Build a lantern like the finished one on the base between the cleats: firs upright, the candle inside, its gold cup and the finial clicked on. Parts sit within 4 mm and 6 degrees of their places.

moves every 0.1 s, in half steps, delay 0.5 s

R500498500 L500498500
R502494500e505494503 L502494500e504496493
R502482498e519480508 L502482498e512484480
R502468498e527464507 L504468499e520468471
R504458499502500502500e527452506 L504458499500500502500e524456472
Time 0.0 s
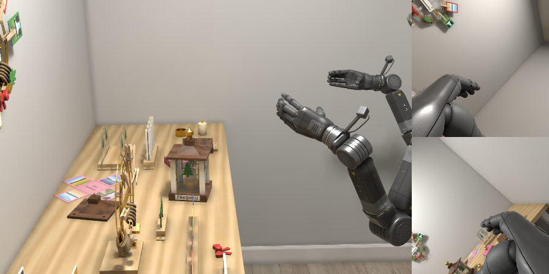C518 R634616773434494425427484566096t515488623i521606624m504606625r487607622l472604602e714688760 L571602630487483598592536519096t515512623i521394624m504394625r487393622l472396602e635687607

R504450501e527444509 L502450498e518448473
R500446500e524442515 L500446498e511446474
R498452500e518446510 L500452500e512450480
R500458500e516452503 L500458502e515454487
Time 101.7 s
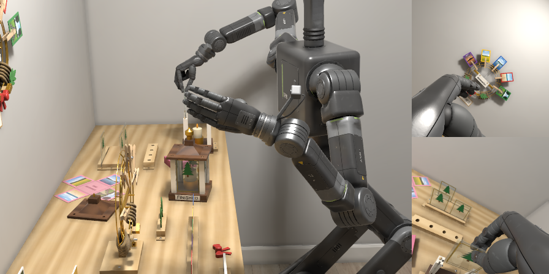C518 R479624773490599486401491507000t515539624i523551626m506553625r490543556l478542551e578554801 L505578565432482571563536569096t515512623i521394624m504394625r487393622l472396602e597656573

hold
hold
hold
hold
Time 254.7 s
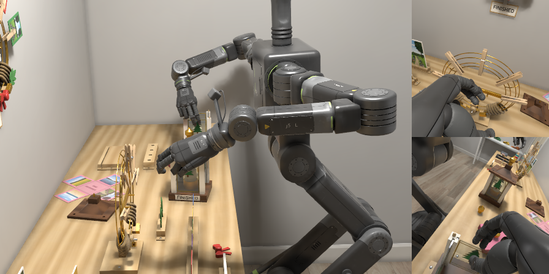C518 R490654762527596492500492400018t516531624i524563625m507564625r490540565l479540558e541590819 L483624572460570559583500556050t515485624i524421625m506421625r490460566l478461559e601586554

R499460463502510498500
R501480435502516500500
R501502413504520501500t500496500i500503500m500503500
R502516400504524499500t500497500
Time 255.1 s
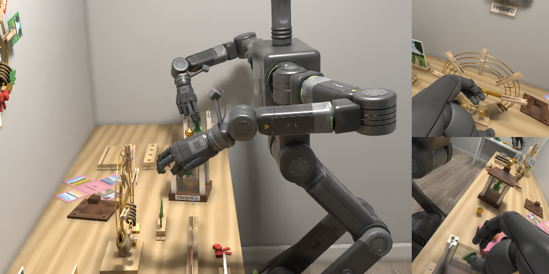C518 R490650762527596492500492400018t516531624i524563625m507564625r490540566l479539559e542590819 L483624572460570559583500556050t515485624i524421625m506421625r490460566l478461559e601586554

R502526398504526499500t500496500i500504500m500504500
R504534399504526501500t500498500i500502500m500502500e461538490
R503538403502524500500t500496500i500504500m500504500e452540484
R503542403502524500500t500498500i500502500m500502500e444554474
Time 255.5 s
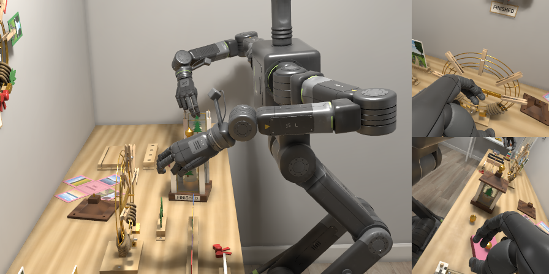C518 R491643752526596491490494401024t515528624i524566625m507566625r490540566l479539559e542588819 L483624572460570559583500556050t515485624i524421625m506421625r490460566l478461559e601586554

R502548407502524500500t500495500i500505500m500504500
R503550415502522500500t500498500i500502500m500502500
R502550431502518500500t501496500i500504500m500504500
R500548447502514500500
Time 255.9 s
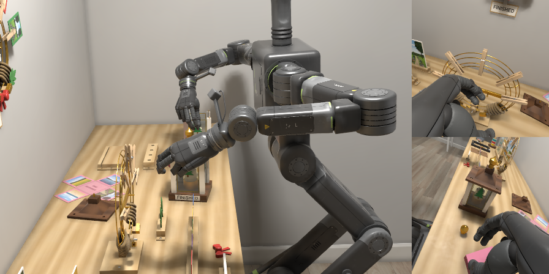C518 R492650730525596490472497404031t515524624i524570625m507570625r490540566l479539559e535596818 L483624572460570559583500556050t515485624i524421625m506421625r490460566l478461559e600586554

R500540469502508500500
R498530487502504500500t500499500
R498516498500502500500
hold
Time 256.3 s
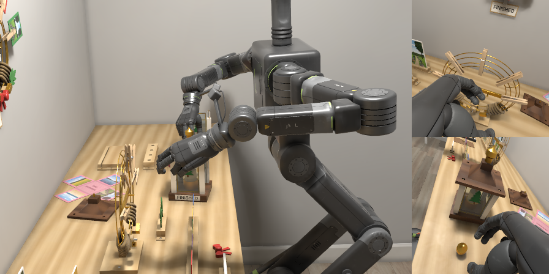C518 R493660710524596488457499410039t514520624i524574625m507574625r490540566l479539559e522610811 L483624572460570559583500556050t515485624i524421625m506421625r490460566l478461559e601586555

R498500502
hold
R500502500
R502512500
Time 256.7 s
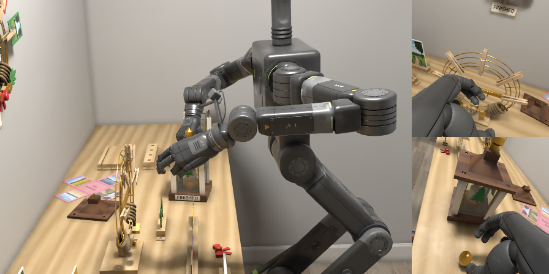C518 R493668704523597488452500412044t515518624i524576626m507577625r490540566l479539559e518618806 L483624571460570559583500556050t515485624i524421625m506421625r490460566l478461559e601586555

R504524499i500499500
R507536497t500501500m500499500
R507544497t500503500i500497500m500497500
R504540499t500504500i499498500m500498500
R502530500t500509499i499495499m499496499r500500498l500500499
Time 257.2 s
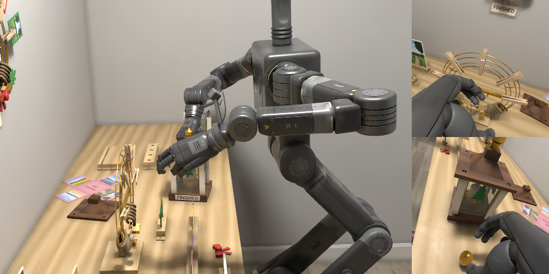C518 R493668704523597488452500412044t515518624i524576626m507577625r490540566l479539559e518619805 L483624571460570559583500556050t515485624i524421625m506421625r490460566l478461559e601586555

R498516502t500502500i500498500m500499500r499500500l501500500
R498504502t500498500i501500500r500500501
Ri500502500l500500501
Rt500501500i500497500m500498500
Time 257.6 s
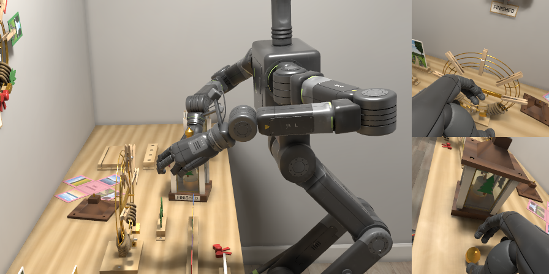C518 R495677703523597488452500412040t515519624i524574626m507575625r490540566l479539559e519622805 L483624571460570559583500556050t515485624i524421625m506421625r490460566l478461559e601586555

Rt500504500i500495500m500495500
hold
Rt500504500i500495500m500495500
Rt500503500i500495500m500495500
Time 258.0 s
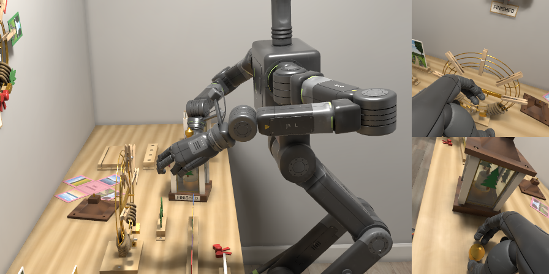C518 R495680703523597488452500412036t515522624i524572625m507573625r490540566l479539559e520624804 L483624572460570559583500556050t515485624i524421625m506421625r490460566l478461559e601586555

Rt500503500i500495500m500495500
Rt500504500i500495500m500495500
Rt500499500i500497500m499500500
Rt500506499i499498499m500498499r500500499l500500499
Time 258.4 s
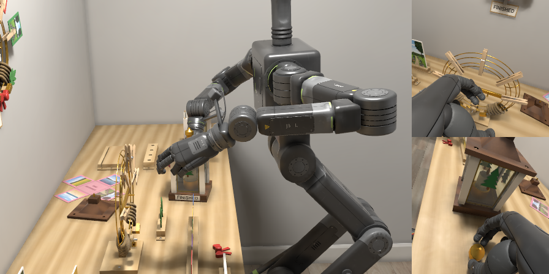C518 R495679703523597488452500412029t515525624i524568625m507569625r490540566l478539560e520624804 L483624571460570559583500556050t515485624i524421625m506421625r490460566l478461559e601586555

Rt501513496i499496498m500495497r500500497l501500497
Rt501516496i499495498m500494497
R498492502t501511497m500495498r500500497l501501497
R498482502m499494498r500500497l501500498
R498470502t500511497i499494498l500500498
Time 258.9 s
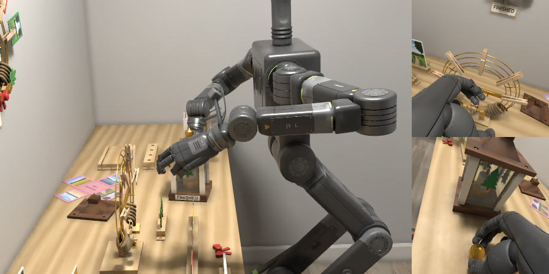C518 R495679703523597488452500412023t515526625i524563626m506564626r490540566l478539560e520624804 L483624571460570559583500556050t515485624i524421625m506421625r490460566l478461559e601586555

R498462502r500500497l500500498
R498466500
R498478502t501512497m500494498r500500497l500501498
R498488502i499494499l500501498
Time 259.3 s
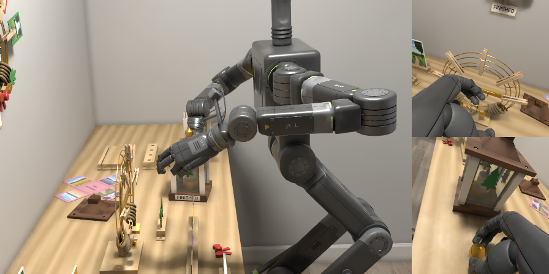C518 R495679703523597488452500412021t516528624i524563625m506564625r490540563l479540557e520624804 L483624572460570559583500556050t515485624i524421625m506421625r490460566l478461559e601586555

Rr499501498l500501498
Rl500501498
hold
R498498500r500501499
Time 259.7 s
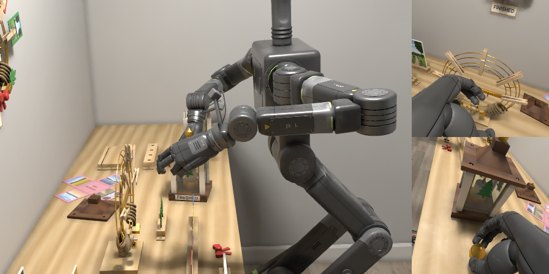C518 R495673703523597488452500412020t515528624i524563625m506564625r491540560l479540554e519621805 L483624571460570559583500556050t515485624i524421625m506421625r490460566l478461559e601586555

R496488499
R490474498
R469458494500502500500r500502499
R446448485500506500500
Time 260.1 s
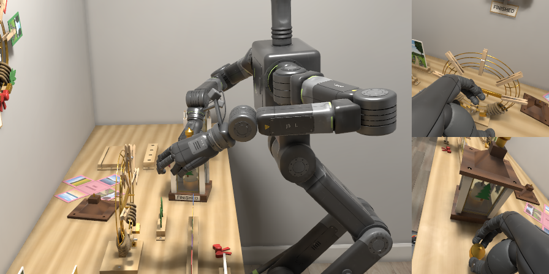C518 R495671703523597488452500412020t515528624i524563625m506564625r490541557l478541551e519621805 L483624572460570559583500556050t515485624i524421625m506421625r490460566l478461559e601586555

R425448477500508500500e447494471
R412454472500508500500e440496462
R402460468500510500500e438498453
R403464466500512500500
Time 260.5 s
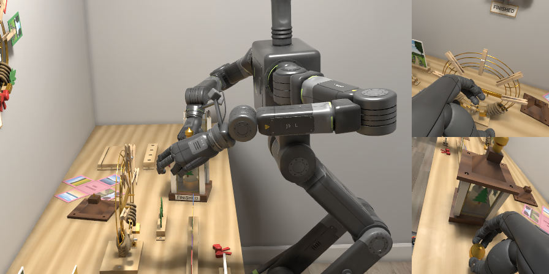C518 R494668703523597488452500412020t515528624i524563625m506564625r490542557l478542551e518620805 L483624572460570559583500556050t515485624i524421625m506421625r490460566l478461559e601586555

R405470465500512500500
R404474462500514502500t501515496i499493498m500493498
R404476460498514502500t501516496i499492498m500492498
R404478458498514502500i498492497m500492497
